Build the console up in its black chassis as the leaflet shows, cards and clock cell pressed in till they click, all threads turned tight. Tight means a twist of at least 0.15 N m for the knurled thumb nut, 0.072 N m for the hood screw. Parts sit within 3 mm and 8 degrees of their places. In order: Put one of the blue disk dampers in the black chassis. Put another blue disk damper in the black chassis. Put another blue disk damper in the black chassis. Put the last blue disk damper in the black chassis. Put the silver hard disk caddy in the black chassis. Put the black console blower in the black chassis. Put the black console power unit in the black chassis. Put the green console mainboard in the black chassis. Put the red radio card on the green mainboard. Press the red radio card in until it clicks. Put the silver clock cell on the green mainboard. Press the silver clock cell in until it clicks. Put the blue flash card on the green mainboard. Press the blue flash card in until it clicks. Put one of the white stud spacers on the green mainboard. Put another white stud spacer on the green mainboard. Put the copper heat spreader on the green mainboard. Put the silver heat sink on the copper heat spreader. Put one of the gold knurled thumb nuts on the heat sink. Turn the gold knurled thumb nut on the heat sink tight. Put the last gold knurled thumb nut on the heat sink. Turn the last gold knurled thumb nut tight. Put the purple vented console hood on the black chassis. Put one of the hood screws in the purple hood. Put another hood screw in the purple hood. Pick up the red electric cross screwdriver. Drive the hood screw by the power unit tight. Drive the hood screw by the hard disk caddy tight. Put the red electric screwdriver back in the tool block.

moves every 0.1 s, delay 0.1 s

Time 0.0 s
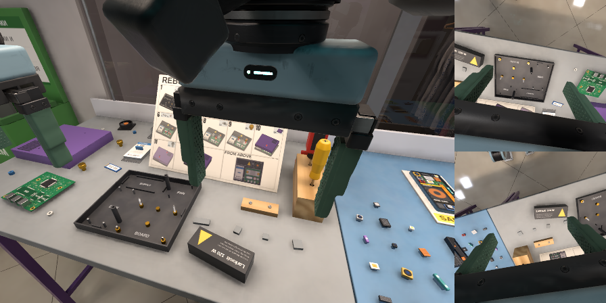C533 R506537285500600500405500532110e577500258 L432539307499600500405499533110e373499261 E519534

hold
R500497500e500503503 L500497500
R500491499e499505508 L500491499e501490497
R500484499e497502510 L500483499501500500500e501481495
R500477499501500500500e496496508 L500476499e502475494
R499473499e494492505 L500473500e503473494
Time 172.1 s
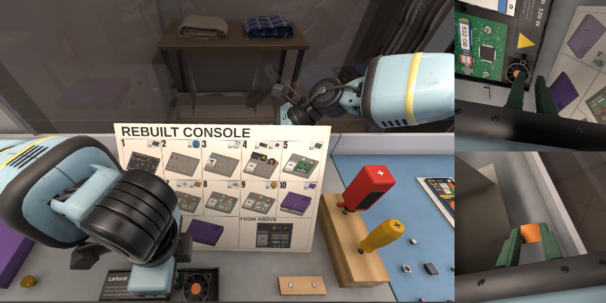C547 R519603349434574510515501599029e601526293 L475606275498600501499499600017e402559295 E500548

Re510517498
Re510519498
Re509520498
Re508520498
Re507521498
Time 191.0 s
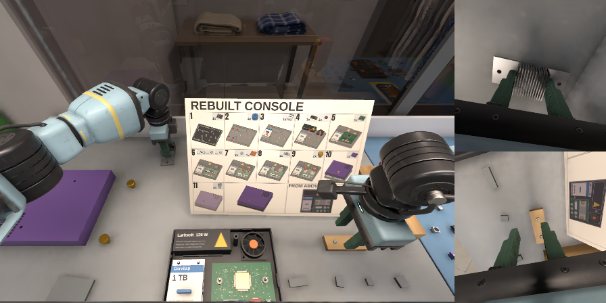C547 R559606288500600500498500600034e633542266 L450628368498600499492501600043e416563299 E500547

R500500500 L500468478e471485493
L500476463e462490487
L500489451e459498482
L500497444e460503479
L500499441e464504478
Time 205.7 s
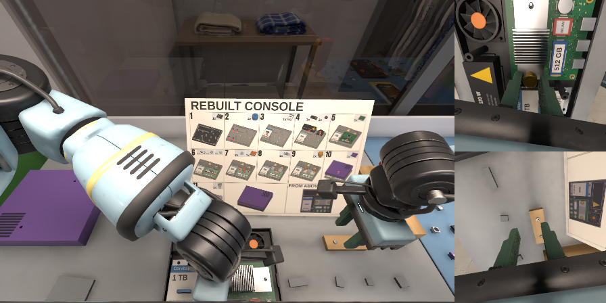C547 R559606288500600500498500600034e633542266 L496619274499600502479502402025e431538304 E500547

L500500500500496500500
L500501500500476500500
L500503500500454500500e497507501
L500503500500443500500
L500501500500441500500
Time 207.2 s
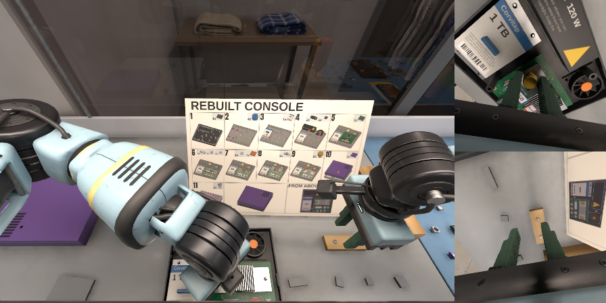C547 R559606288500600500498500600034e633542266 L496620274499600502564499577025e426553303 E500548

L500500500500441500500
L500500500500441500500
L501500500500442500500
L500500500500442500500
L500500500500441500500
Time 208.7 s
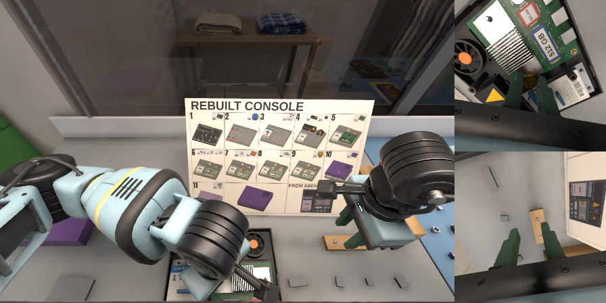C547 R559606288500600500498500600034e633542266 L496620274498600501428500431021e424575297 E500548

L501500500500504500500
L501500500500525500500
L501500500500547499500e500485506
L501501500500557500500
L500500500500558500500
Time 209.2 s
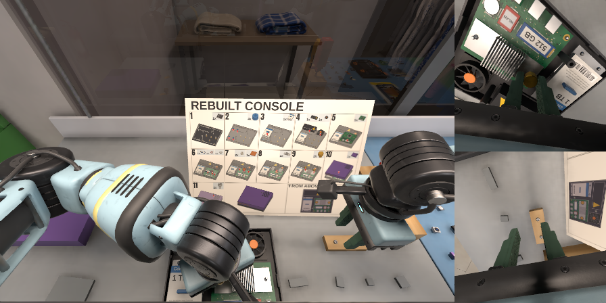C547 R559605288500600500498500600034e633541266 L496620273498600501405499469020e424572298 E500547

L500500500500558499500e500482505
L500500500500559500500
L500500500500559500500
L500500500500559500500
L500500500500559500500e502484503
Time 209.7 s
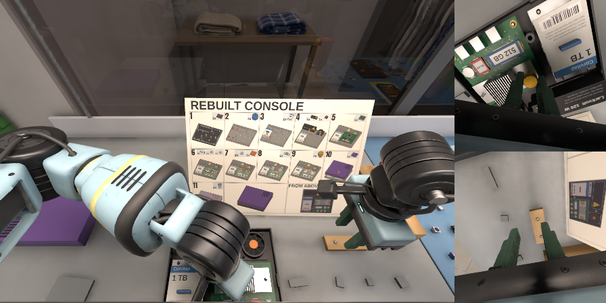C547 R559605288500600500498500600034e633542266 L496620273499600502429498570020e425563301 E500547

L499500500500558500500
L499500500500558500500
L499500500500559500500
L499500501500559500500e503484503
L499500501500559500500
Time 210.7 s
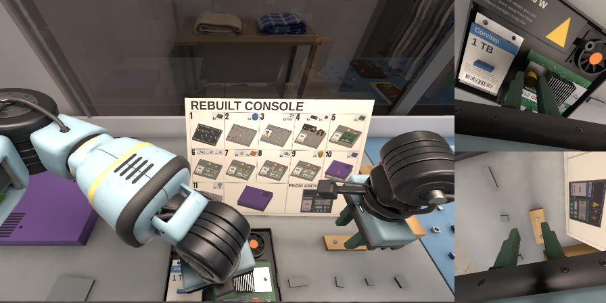C547 R559605288500600500498500600034e633542266 L496620273499600502599501516020e428549304 E500548

L500500502500558500500
L500500502500559500500e504487501
L500500502501559500500
L501500501501558499500
L501500501500559499500
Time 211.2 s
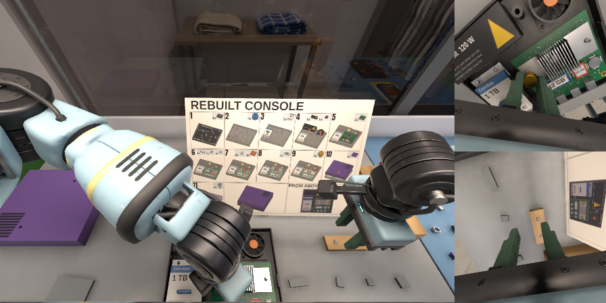C547 R559605288500600500498500600034e633542266 L496619273498600502560502420020e430542304 E500548

L501500501500559500500e503488500
L501500501500555500500
L501500501500534500500
L501500501500513500500
hold
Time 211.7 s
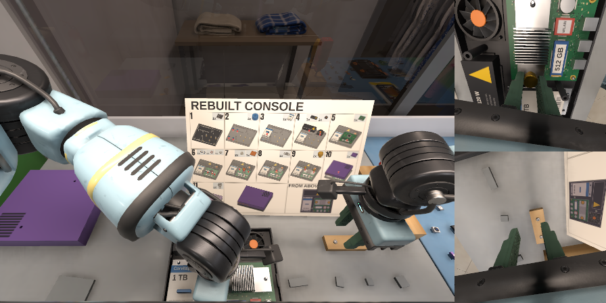C547 R559606288500600500498500600034e633542266 L496620274498600502479502402020e431538304 E500547

hold
L501500500500499500510
L501500500500499499505
L501500500500495500500
L500500500500475500500
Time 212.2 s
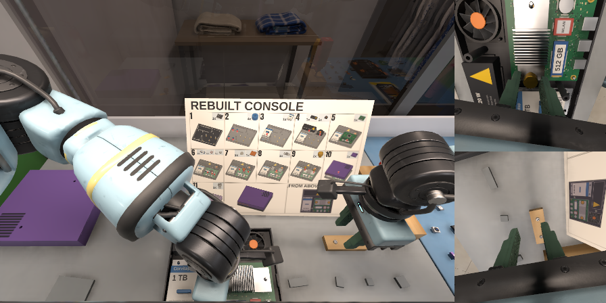C547 R559606288500600500498500600034e633542266 L496620274499600502478502402029e431538304 E500547

L500500500500454500500
L500500500500444500500e495508501
L500500500500442500500
L500500500500441500500
L500500500500441500500
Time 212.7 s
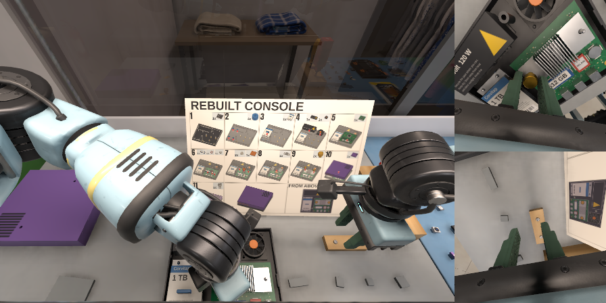C547 R559606288500600500498500600034e633542266 L496620274498600502563503422025e430542304 E500548

L500500500500441500500
L500500500500441500500e498508500
L500500500500442500500
L500500500500441500500
L500500500500441500500
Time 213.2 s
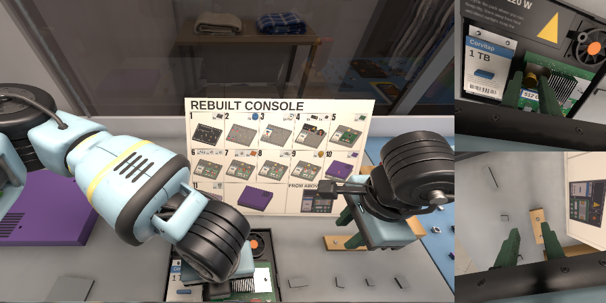C547 R559605288500600500498500600034e633542266 L496619273499600502598501521025e428547304 E500548

L500500500500441500500
L500501500500442500500
L500500500500442500500
L500500500500442500500e499510498
L500500500500441500500
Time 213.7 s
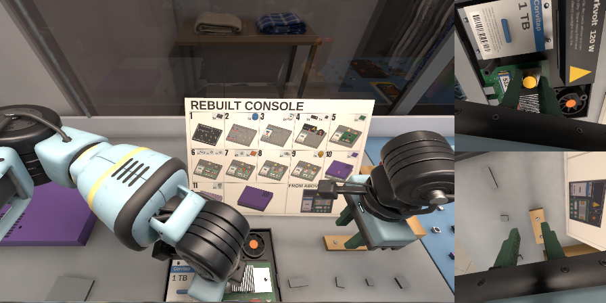C547 R559605288500600500498500600034e633542266 L496619273499600502526499597025e426555303 E500548

L500500500500441500500
L500501499500441500500
L500500500500441500500
L500500500500442500500e498513497
L500500500500442500500
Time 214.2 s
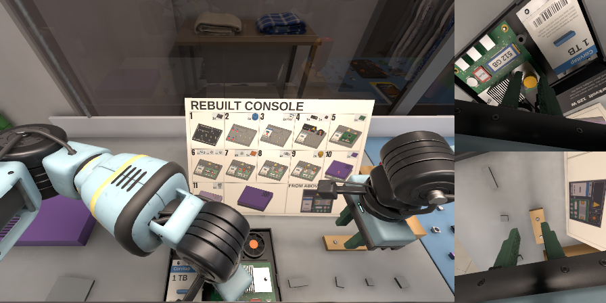C547 R559605288500600500498500600034e633542266 L496620273499600502426498567025e425562301 E500548

L500500500500441500500
L500500500500441500500
L500500500500441500500e499515495
L500500500500441500500
L500500500500446500484
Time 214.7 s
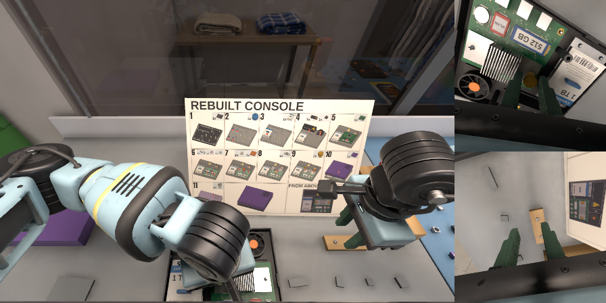C547 R559605288500600500498500600034e633542266 L496620274498600502407499464025e424571299 E500548

L500501500500466500500
hold
hold
L501500500500504500500
L501501500500524500500
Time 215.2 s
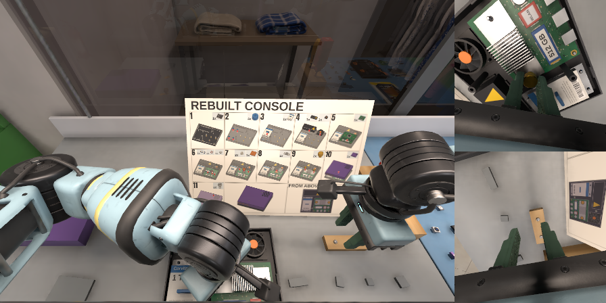C547 R559606288500600500498500600034e633542266 L496620273498600501429500430020e424575297 E500547

L501501500500547499500e500484506
L501501500500557499500
L500501500500559500500
L500501500500559500500
L500501500500559500500e501482505
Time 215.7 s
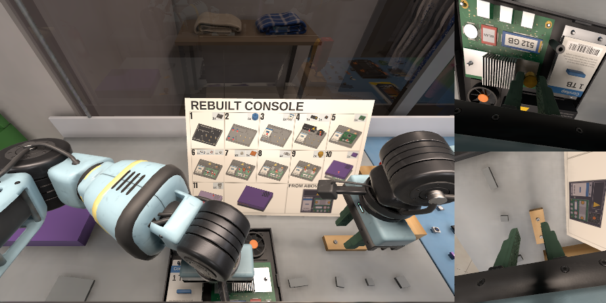C547 R559605288500600500498500600034e633542266 L496620273498600502401498512020e424568300 E500548

L500501500500559500500
L500501500500559500500
L500501500500558500500
L500500500500559500500e502484503
L500500500500559500500
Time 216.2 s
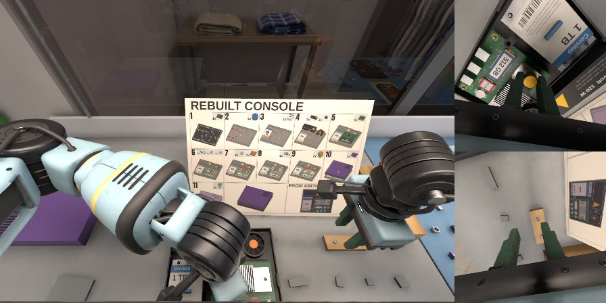C547 R559606288500600500498500600034e633542266 L496620274498600502465498594020e425560302 E500548

L500500500500558500500
L500500500500558500500
L500500500500559500500e503485503
L500500501500559500500
L500500501500559500500
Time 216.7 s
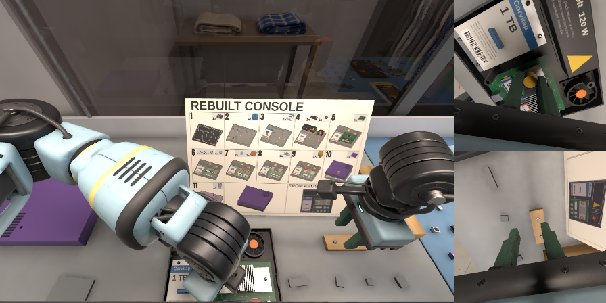C547 R559606288500600500498500600034e633541266 L496620273499600502568499573020e427553303 E500547

L500500501500559500500
L500500501500558500500e504486501
L500500501500559500500
L500500501500559500500
L500500501500558500500
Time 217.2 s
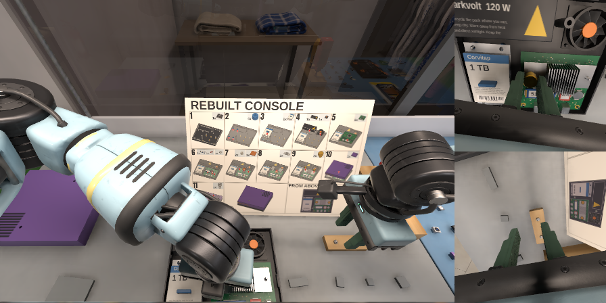C547 R559605288500600500498500600034e633542266 L496620273499600502599501484020e428546304 E500548

L501500501500558500500e505488500
L501500501501559500500
L501500501501559500500
L501500501500559500500
L501500500500555500500e504489500
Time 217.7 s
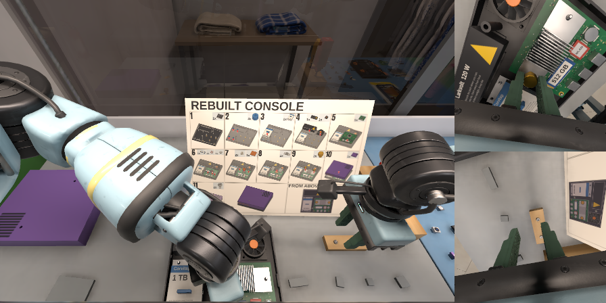C547 R560605288500600500498500600034e633542266 L496620274498600502520502402020e431540304 E500547

L501500500500535500500
hold
hold
L501500500500500499500
hold
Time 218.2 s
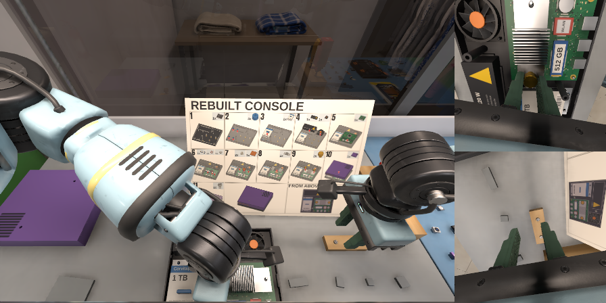C547 R559605288500600500498500600034e633542266 L496620274498600502479502402020e432537304 E500548

hold
L501500500500500500510
L501500500500500500505
L500500500500495500500
L500500500500475500500
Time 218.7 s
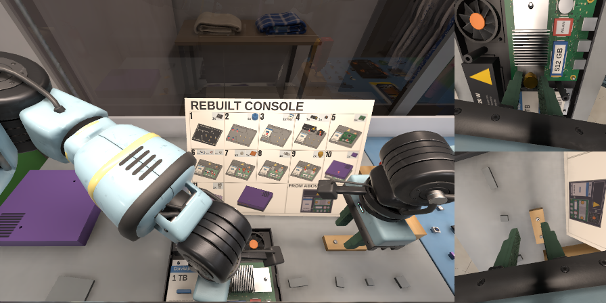C547 R559605288500600500498500600034e633542266 L496620274498600502479502402025e432537304 E500548

L500500500500454500500
L500500500500443500500
L500500500500442500500
L499500500500442500500
L500500500501441500500
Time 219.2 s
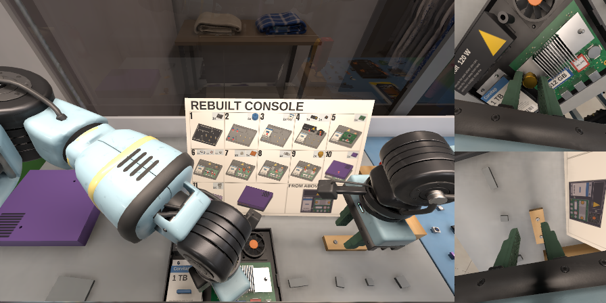C547 R559605288500600500498500600034e633542266 L496620274498600502563502422025e430542304 E500548

L500500500501441500500e498508500
L500500500500441500500
L500500500500441500500
L500501500500441500500
L500501500500442500500
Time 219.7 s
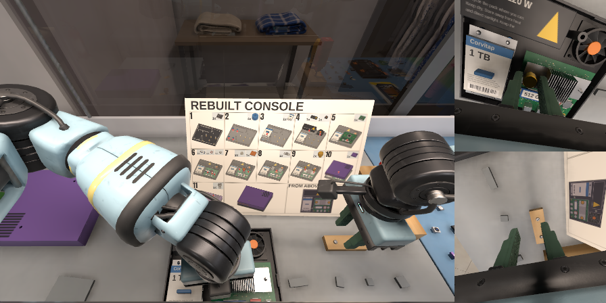C547 R559605288500600500498500600034e633542266 L496620274499600502598501521025e428548304 E500547

L500500500500442500500e497510499
L500500500500441500500
L500500500500441500500
L500500500500441500500
L500500500500441500500
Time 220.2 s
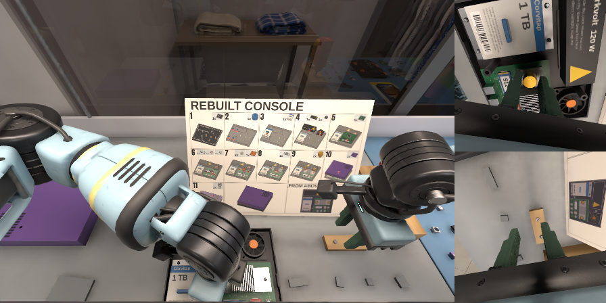C547 R559605288500600500498500600034e633542266 L496620274499600502536499593025e426554303 E500547

L500500500500441500500e498511498
L500500500500441500500
L500500500500442500500
L500501499500442500500
L500500500500441500500
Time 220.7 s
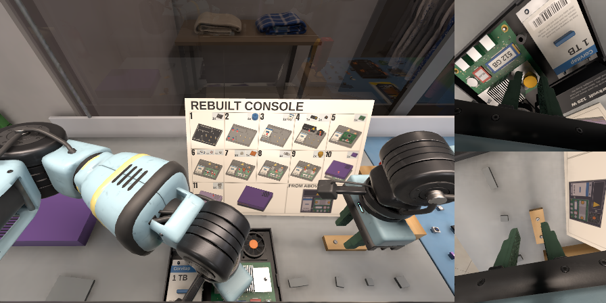C547 R559605288500600500498500600034e633542266 L496620273498600502426498567025e425562302 E500547

L500500500500441500500
L500500500500441500500e499513496
L500500500500441500500
L500500500500442500500
L500500500500446500484
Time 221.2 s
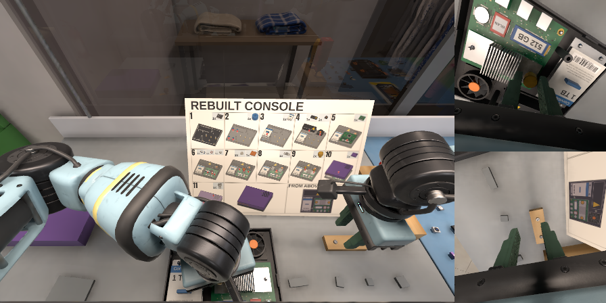C547 R559605288500600500498500600034e633542266 L496620273498600501407499464025e424570299 E500547

L500500500501466500500
L501500500501488500500
L501500500500498500500
L501500500500504500500
L501500500500525500500e499490504
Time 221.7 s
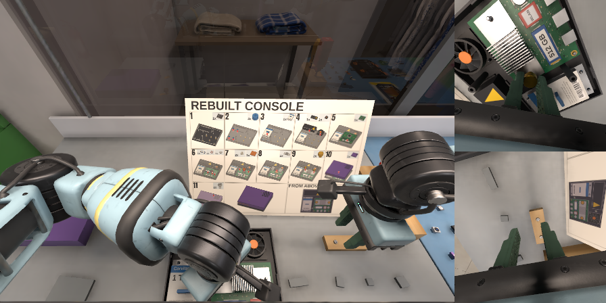C547 R559605288500600500498500600034e633542266 L496620273498600502429500430020e425575297 E500547

L501500500500547500500
L501500500500557500500
L501500500500558500500
L501500500499559500500e501482506
L501500500500559500500
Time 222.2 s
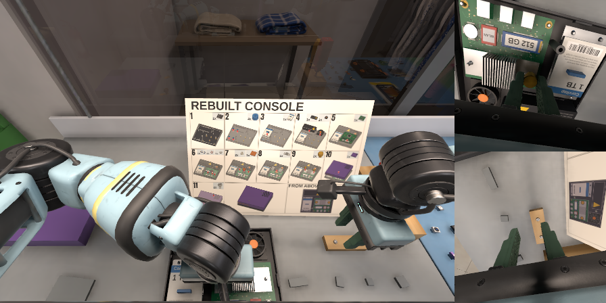C547 R560606288500600500498500600034e633542266 L496620273499600502401498512020e425569300 E500547

L501500500500559500500
L501500500500559500500e502483504
L501500500500559500500
L500500500500558500500
L500500500500558500500
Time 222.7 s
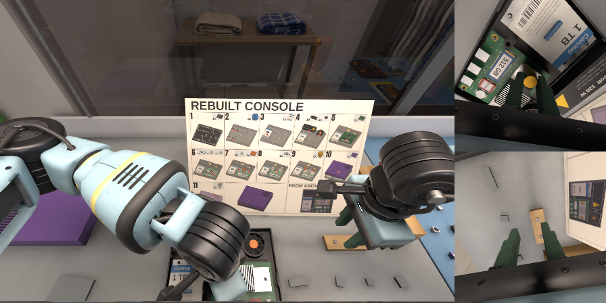C547 R559606288500600500498500600034e633542266 L496620274499600502465498594020e426560302 E500547

L500500500500559500500e503485503
L501500500500559500500
L501500500500559500500
L501500500500559500500
L501500500500559500500e504485501
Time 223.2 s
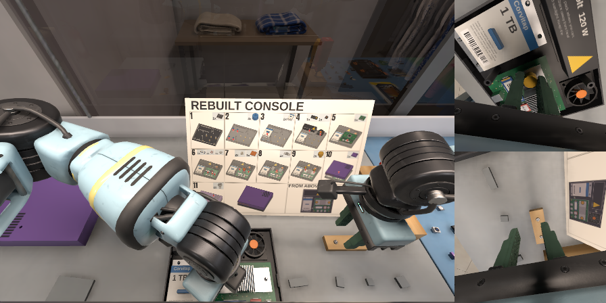C547 R559605288500600500498500600034e633542266 L496620273499600502568500574020e427553303 E500548

L501500500500559500500
L501500500500559500500
L501500500500558500500
L501500500500558500500
L501500500500559500500e504487501
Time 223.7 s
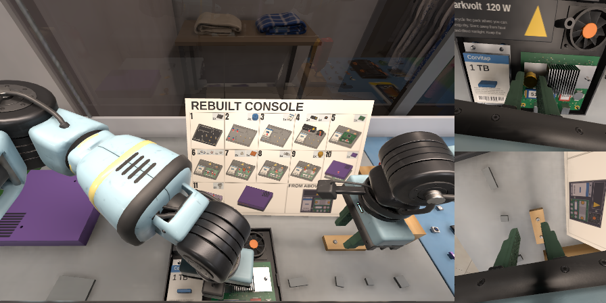C547 R560606288500600500498500600034e633542266 L496620274499600502596502473020e429546304 E500547

L501500500500559500500
L501500500500559500500
L501500500500559500500
L501500500500559500500e505488500
L501500500500554500500
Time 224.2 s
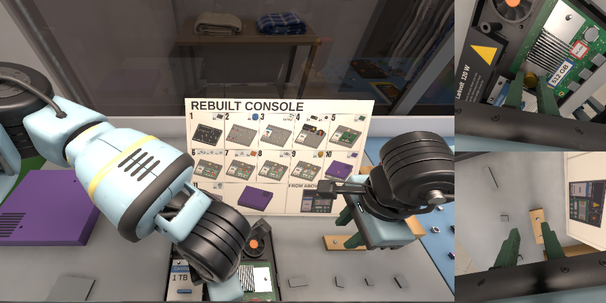C547 R559606288500600500498500600034e633542266 L496620274499600502530502405020e431540304 E500548

L501500500500534500500
L501500500500513499500
hold
hold
L501500500500499500510
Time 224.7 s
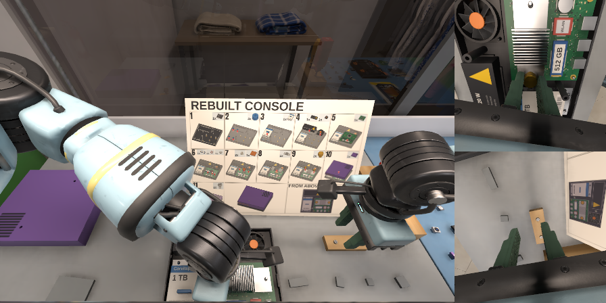C547 R559605288500600500498500600034e633542266 L496620274499600502478502402020e432537304 E500547

L501500500500499500505
hold
hold
L499500500500496500500
L499500500500476500500
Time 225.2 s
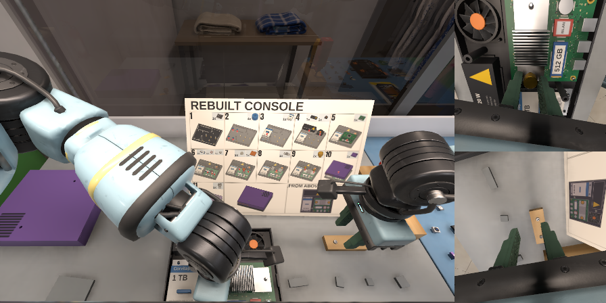C547 R559605288500600500498500600034e633542266 L496620274499600502479502402025e432537304 E500547

L500500500500454500500
L500500500500443500500
L500500500500441500500
L500500500500441500500e498508500
L500500500500442500500
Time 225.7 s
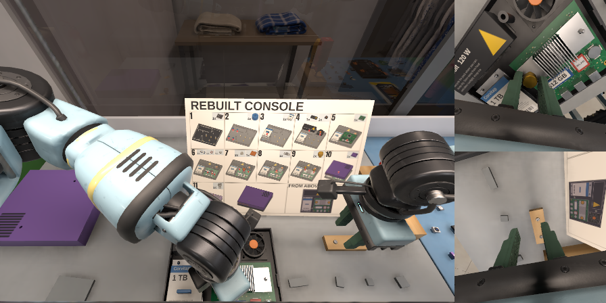C547 R559605288500600500498500600034e633542266 L496620274499600502564502423025e430542304 E500547

L500500500500442500500
L500500500500441500500
L500500500500441500500
L500500500500442500500
L500500500500441500500e498509499
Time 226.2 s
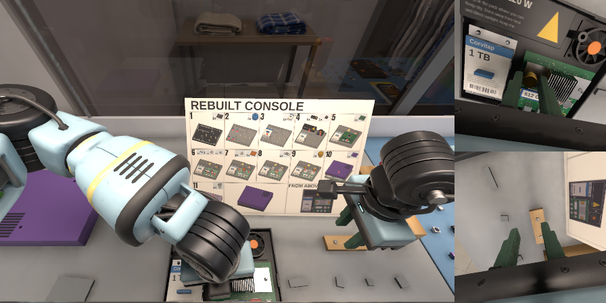C547 R559605288500600500498500600034e633542266 L496620273499600502598501521025e428548304 E500547

L500500500500441500500
L500501500500441501500
L500501500500441500500
L500500500500442500500
L500500500500442500500
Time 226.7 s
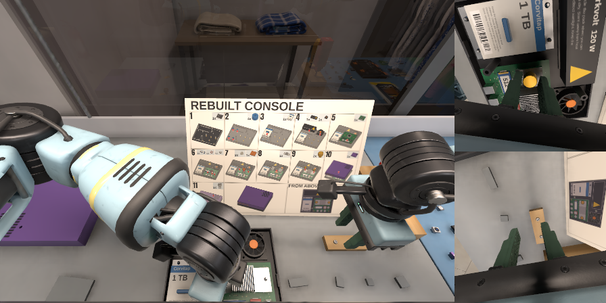C547 R559605288500600500498500600034e633542266 L496620273499600502526498597025e426554303 E500548

L500500500500441500500e498511498
L500500500500441500500
L500500500500442500500
L500500500500442500500
L500500500500441500500
